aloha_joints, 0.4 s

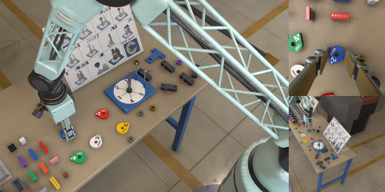R joints -30 49 106 0 25 124, 690 379 826, 0 0 -100, 100 -7 0, 47. Torso joints 155. Camera 85 585 1860, 41 -43 -80, -68 -73 5
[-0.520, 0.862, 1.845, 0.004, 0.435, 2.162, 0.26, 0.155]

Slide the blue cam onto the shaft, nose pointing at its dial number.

[-0.511, 0.828, 1.857, 0.003, 0.456, 2.093, 0.20, 0.155]
